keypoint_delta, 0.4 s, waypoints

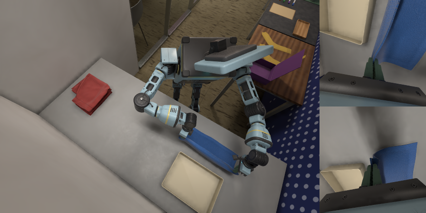R 199 1002 243, -6 97 -21, 51 21 83, 4. L 527 1000 24, -17 94 -28, 51 33 80, 3. Base. Camera 1907, 3 90 43, 100 -4 0

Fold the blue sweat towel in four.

R521512528493496488497500495 L524512532497499494492494487 B500500500
